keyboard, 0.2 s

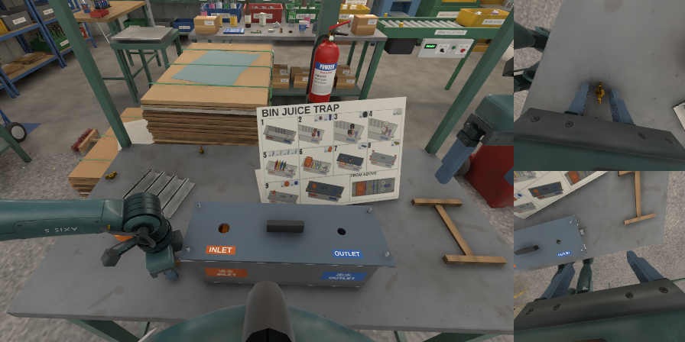R 340 255 256, 1 100 0, 100 -1 -4, 96. L -203 558 252, 0 100 0, -33 0 94, 38. Base. Camera 573, 0 69 72, 100 0 0

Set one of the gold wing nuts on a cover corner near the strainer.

L> x31
